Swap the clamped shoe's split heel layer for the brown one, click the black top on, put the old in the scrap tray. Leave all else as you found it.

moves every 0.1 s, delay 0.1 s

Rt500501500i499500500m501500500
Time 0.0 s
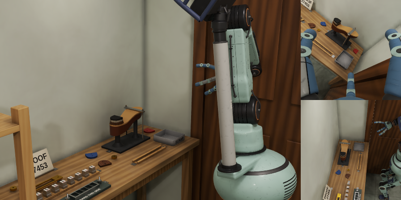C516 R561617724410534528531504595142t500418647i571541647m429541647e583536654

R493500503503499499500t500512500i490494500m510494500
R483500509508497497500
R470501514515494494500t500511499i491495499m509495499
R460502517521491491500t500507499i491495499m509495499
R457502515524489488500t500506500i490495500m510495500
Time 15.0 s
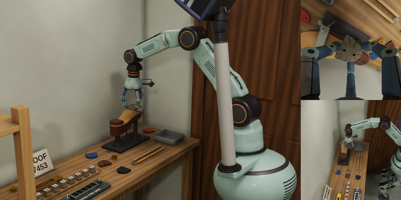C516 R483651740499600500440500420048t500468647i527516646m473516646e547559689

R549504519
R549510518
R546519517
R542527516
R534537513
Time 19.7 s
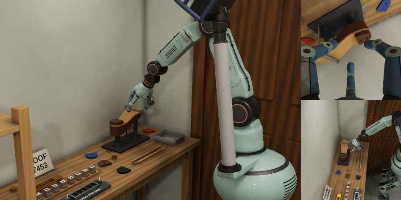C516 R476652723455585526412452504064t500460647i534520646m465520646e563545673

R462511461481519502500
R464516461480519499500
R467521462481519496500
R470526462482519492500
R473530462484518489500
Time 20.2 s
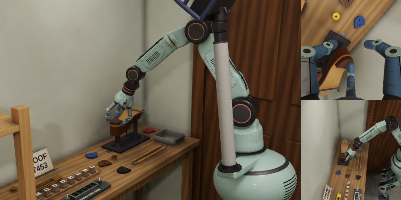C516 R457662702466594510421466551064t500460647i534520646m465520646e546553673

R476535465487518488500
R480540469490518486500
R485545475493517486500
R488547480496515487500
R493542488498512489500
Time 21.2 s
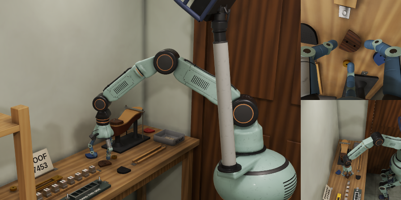C516 R447694685500600500444500583064t500460647i534520646m465520646e517582672

R499511501501501500500
R498522502
R498524501
R499518501
R500509500
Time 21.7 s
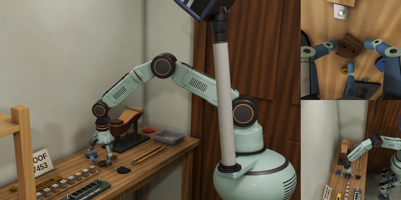C516 R446703685500600500445500583064t500460647i534520646m465520646e514588672

R500502500
hold
Rt500505500i496498500m504498500
R500501500500501500500
Rt500505500
Rt500505500i497498500m504498500
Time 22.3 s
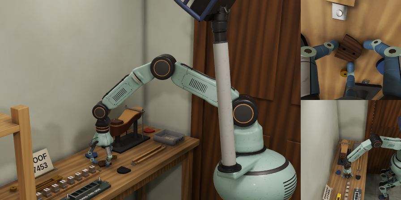C516 R446703685500600500445500584058t500463647i532519646m467519646e514588673

Rt500505500i497498500m504498500
Rt500505500i497498500m504498500
Rt500505500i497498500m504498500
Rt500502499i499499500m501499500
Rt500505498i495497498m505497498
Rt500506498i493496498m507496498
R500500500
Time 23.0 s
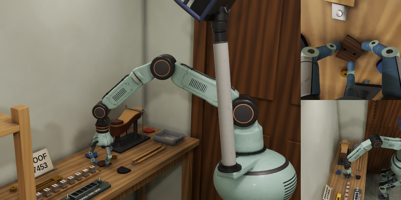C516 R446703685500600500446500584049t500468646i528517646m472516646e514588673

R500497500
R500492500
R500485500m506496498
R500481500
R500487500
hold
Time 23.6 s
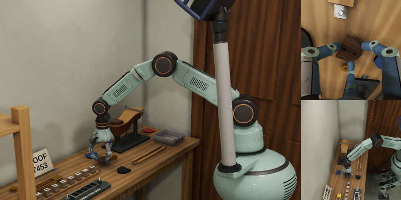C516 R446696685500600501446499584049t500468646i528517646m472516646e516584672

hold
hold
R500488501500493500500
R501475503500486500500
R502466507500478500500
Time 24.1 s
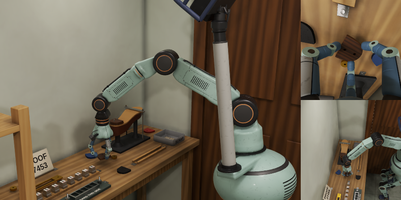C516 R446692686500600501440500580049t500468646i528517646m472516646e517583672

R503463511500472500500
R503463515500469500500
R504467518500469499500
R504472520500469499500
R505475522500469500500
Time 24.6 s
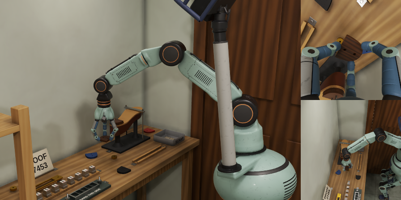C516 R448672694500600500405500532049t500468646i528517646m472516646e524573675

R506477524500468500500
R506479526500469500500
R506482527500469500500
R506483529501469500500
R507485531501469500500
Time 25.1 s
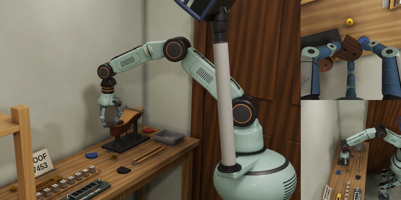C516 R451662707500600500403499478049t500468646i528517646m472516646e528571679

R508488533500469499500
R509491538500469499500
R509496539500470500500
R508504532500475500500
R505511522501482500500
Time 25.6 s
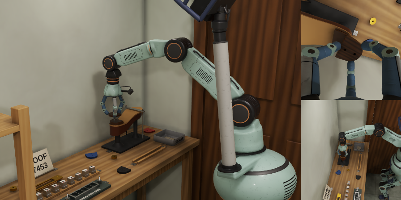C516 R457658728500600499433499426049t500468646i528517646m472516646e530574688

R502509511501491500500
hold
R500500500
hold
hold
R500503500500500501500
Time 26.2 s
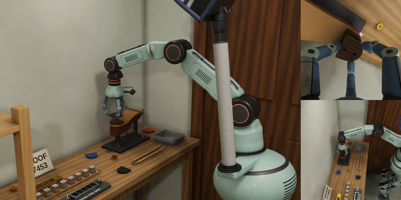C516 R457660731500600500439500421049t500468646i528517646m472516646e530575690

R500506499
R500507499
R500508499
R500509500
R500508500
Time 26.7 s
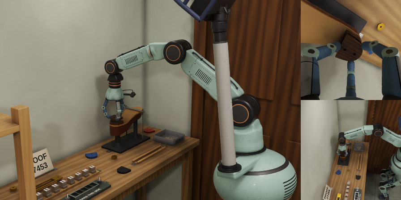C516 R457664731500600500439500421049t500468646i528517646m472516646e530576690

R500507500
R500505500
R500503500
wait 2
Rt500503499i497498499m503498499
Rt500499500i499500500m500500501
Rt500498500i502501500m498501500
Rt500496500i504502500m496502500
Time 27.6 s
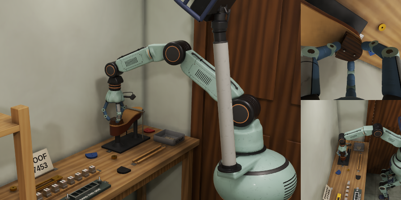C516 R457666731500600500439500421050t500467646i528517646m471517647e529577690

Rt500493500i507503500m494503499
Ri505503500m495503500
hold
hold
R500493500
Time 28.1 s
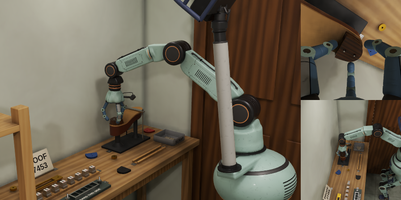C516 R457666731500600500439500421064t500460647i534520646m466520646e529577690

R500481499
R502477487
R506485467
R509498454
R510510450
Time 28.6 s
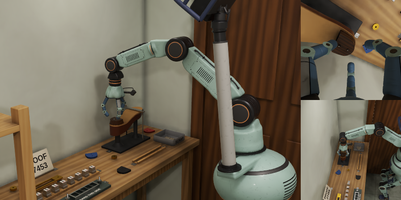C516 R459659721499600500439500421064t500460647i534520646m466520646e534567683

R510519451
R509523452
R509524453
R509526453499501500500
R509528455
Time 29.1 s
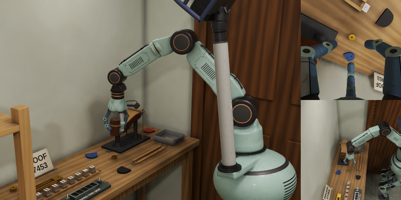C516 R463669697499600500439500421064t500460647i535520646m466520646e535562675

R509529457500501499500
R508531457
R508533459
R507533466
R505529476
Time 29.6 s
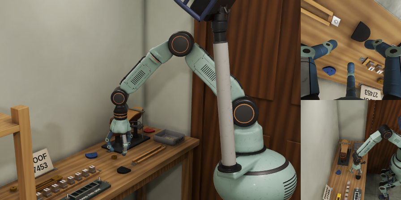C516 R468686673500600501438501422064t500460647i535520646m466520646e531564666

R503520486
R501508495
hold
hold
hold
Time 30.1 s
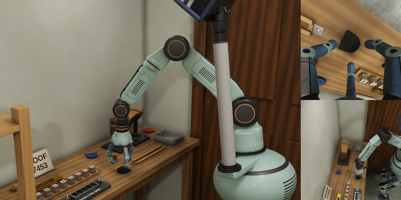C516 R469694666500600500438500422064t500460647i535520646m466520646e527567664

R500511500
R500520500
R500521500
R500516500
R500508500
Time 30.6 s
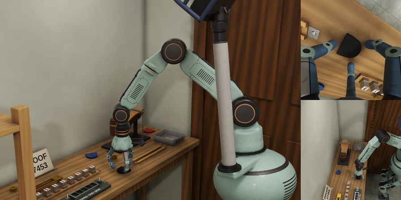C516 R469702666500600500438500422064t500460647i535520646m466520646e523572664

hold
hold
Rt500505500i496497500m504497500
hold
Rt500505500
Rt500505500i496498500m504498500
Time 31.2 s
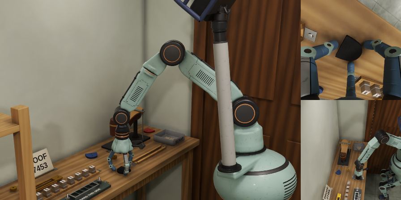C516 R469703666500600500438500422059t500463647i532519646m468519646e523572664

Rt500505500i496498500m504498500
Rt500505500m504498500
Rt500505500i497498500m504498500
R500501500t500502499m502499499
Rt500505498i494496498m506496498
Ri493496498m507496498
R500500500t500506498i493496498
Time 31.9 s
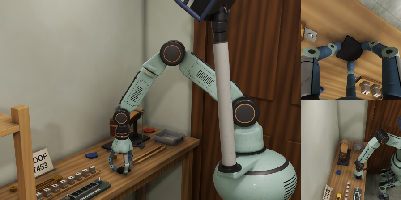C516 R469703666500600500438500422048t500469646i528516646m472516646e523572664

R500497500m507496498
R500492500
R500485500t500505499
R500481500
R500487500
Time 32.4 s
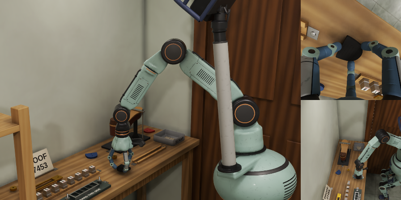C516 R469699666500600500438500422048t500469646i528516646m472516646e524570664

R500496500499500500500
R500500500
hold
R500498501
R499488504
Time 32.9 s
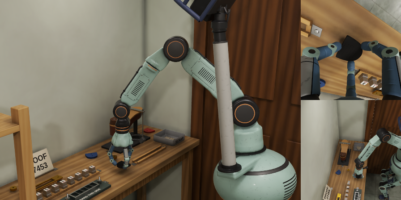C516 R469696666500600499438499422048t500469646i528516646m472516646e526568664

R498476510
R496467520
R494462530
R493464537501499500500
R492466541
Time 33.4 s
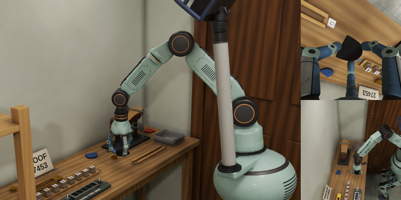C516 R467680676500600499438499422048t500469646i528516646m472516646e534561669

R491468543
R491471543
R491473545
R491475547500499500500
R491478548
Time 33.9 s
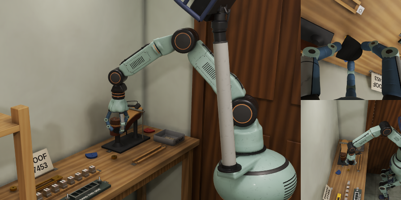C516 R463664700500600500439499421048t500469646i528516646m472516646e536562677

R491480549
R490485549501500500500
R490492548
R493505537
R496514523
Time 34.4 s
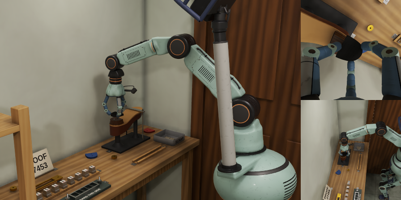C516 R458656725500600499439499421048t500469646i528516646m472516646e533570686

R498511510501499500500
R499504503
hold
hold
R500503499
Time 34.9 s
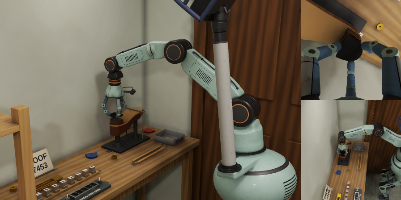C516 R457660731500600500440500420048t500469646i528516646m472516646e530575690

R500506499500501501500
R500507499
R500507500
R500506500
R500505500
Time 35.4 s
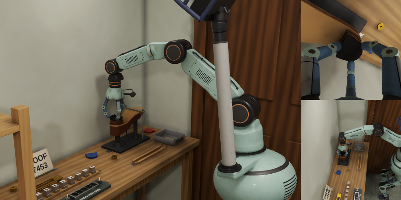C516 R457663731499600500439500421048t500469647i528516646m472516646e530575690

hold
hold
R500503500t500509497i489494496m511493496
R500505500t500521492i475486488m525485488
R500510500t500533483i462478475m538477475
R500514500t500536480i458475470m542475469
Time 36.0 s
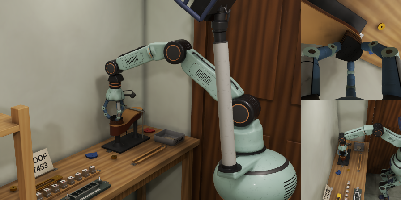C516 R457664731499600500439500421046t500470646i527516645m473516646e530575690

R500517500500500499500t500536480
R500519499
R500520499
Rm541475471
hold
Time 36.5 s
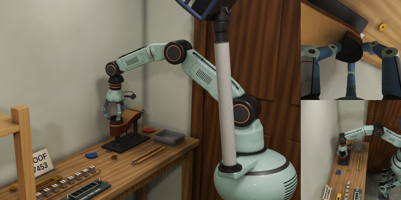C516 R457665731498600501439500421044t500471645i526516644m474516644e530576690

hold
R499511499t500530485i464478478m536478478
R499504499t500524490i470481485m530481485
R499500499t500519493i477486490m523485490
R500496499t500514496i483490494m517489494
R500496499t500510497i488493496m512493496
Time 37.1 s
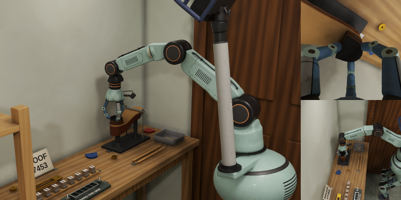C516 R457664731500600501439500421045t500470646i526516645m473516645e530576690

Rt500505499i495497499m506497499
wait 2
Rt500505499i496497499m505497499
Rt500502499i498499499m502499499
Rt500499500i501501500m499501500
Rt500497500i503502500m497502500
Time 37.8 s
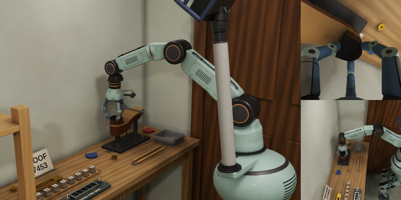C516 R457664731500600500439500421049t500468647i528516646m472516647e530575690

R500499500t500495500i504503500m496503500
Rt500492500i506503500m494503500
Rt500494500m496502500
Rt500497500
R500499500
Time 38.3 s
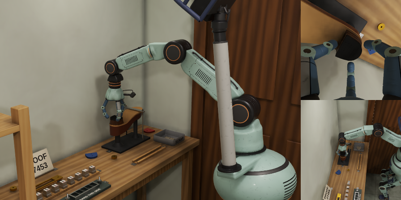C516 R457663731500600500439500421064t500460647i534520646m466520647e530575690

R501489499500500501500
R504478498501500503500
R516471492505500509500
R529469484508500516500
R537469479511500521500
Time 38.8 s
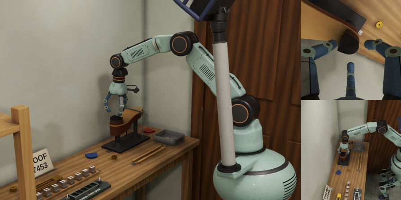C516 R461653728490599506439498421064t500460647i534520646m466520647e537566686

R540471478512500523500
R540475477512500522500
R538477478511500521500
R532482482508500516500
R524487487505500510500
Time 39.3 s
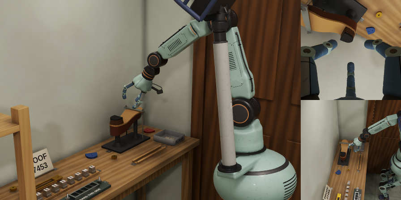C516 R482637716449582527442491419064t500460647i535520646m466520647e577538664

R512494493502500505500
hold
hold
R499500500500500499500
R500500500
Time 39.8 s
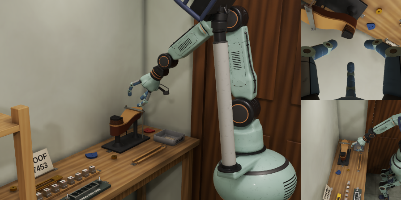C516 R485636714446579529442490419064t500460647i535520646m466520647e582537661

hold
hold
hold
hold
hold
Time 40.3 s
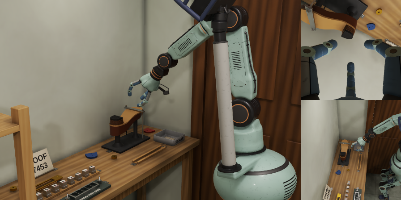C516 R485636714446579529442490419064t500460647i535520646m466520647e582537661

hold
hold
hold
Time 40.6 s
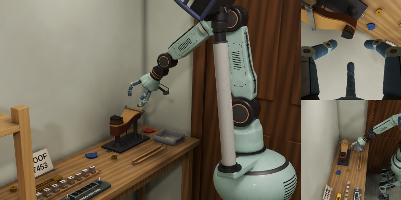C516 R485636714446579529442490419064t500460647i535520646m466520647e582537661

hold
hold
hold
hold
hold
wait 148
done
